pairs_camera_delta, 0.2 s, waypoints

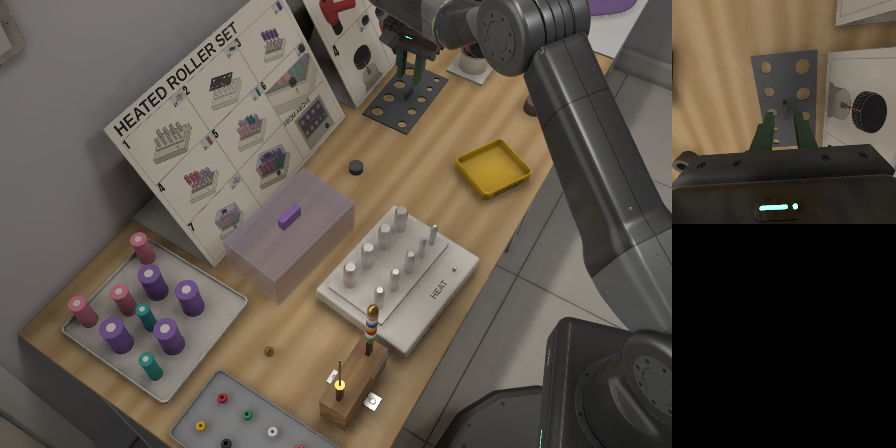R 145 -296 1238, 1 56 83, -84 -44 31, 26. Base. Camera 943, 0 -56 -83

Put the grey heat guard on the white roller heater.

position x=+0 y=+2 z=+3 | base forward=+0 left=+0 turn_left=+0.0
